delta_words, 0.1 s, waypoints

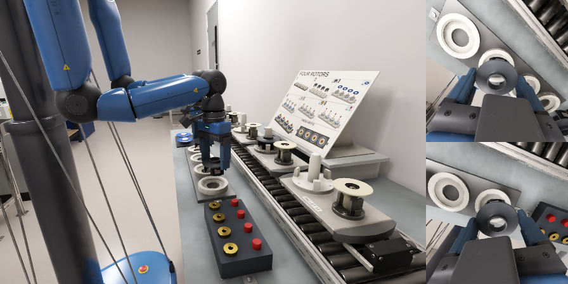R -2 264 624, 0 100 -1, 65 -1 -76, 77. L -47 265 852, 0 100 0, 66 0 -75, 77. Base. Camera 322, -1 31 95, 100 3 0

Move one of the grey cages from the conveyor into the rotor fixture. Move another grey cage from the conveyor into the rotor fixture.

R left 9 down 23 away 5 ccw 1 close 12 L left 6 down 21 near 6 tipaway 0 close 12 B501500500
